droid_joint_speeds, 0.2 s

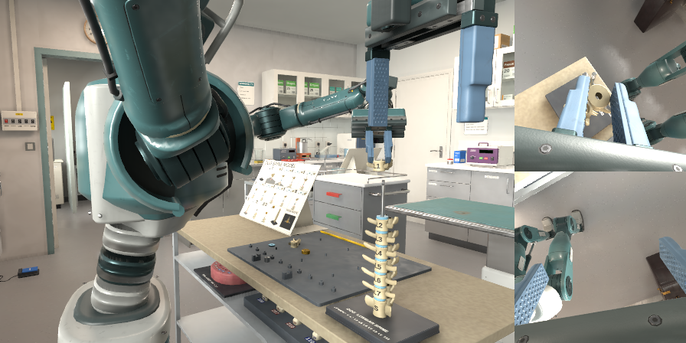R joints 29 121 2 118 -49 104 -155, 258 -385 1255, 0 0 -100, 0 -100 0, 110. L joints 97 15 -79 68 -47 86 -66, 463 -56 1191, -38 -60 -71, -84 54 0, 22. Torso joints 453. Base. Camera -1 -672 1233, 31 95 -10, 95 -31 -1

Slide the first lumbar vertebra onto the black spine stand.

[0.00, 0.00, -0.01, -0.01, -0.01, 0.00, -0.01, 0.00, 0.01, -0.22, -0.01, -0.32, -0.01, 0.07, -0.10, 0.82, 0.000, 0.000, 0.000, 0.00]
